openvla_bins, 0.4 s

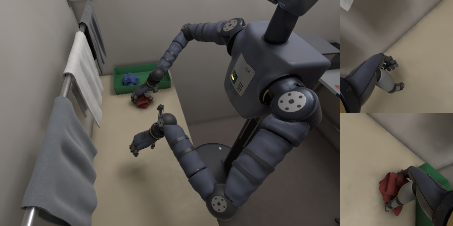R -172 -72 1133, 0 65 76, -100 7 -6, 96, tips 15 -12 123, 20 101 126, 4 106 125, -12 107 122, -28 104 102. L -116 158 812, 0 64 77, 99 -8 7, 52, tips 15 -13 124, 21 -80 125, 4 -80 125, -13 -81 122, -27 -83 109. Base. Camera 1636, 0 -65 -76

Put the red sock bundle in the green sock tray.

128 128 128 128 128 128 220 128 135 128 128 126 129 128 122 128 128 122 128 128 124 130 128 128 128 128 128 128 138 128 128 128 128 128 128 128 128 128 128 128 128 128 128 128 128 128 128
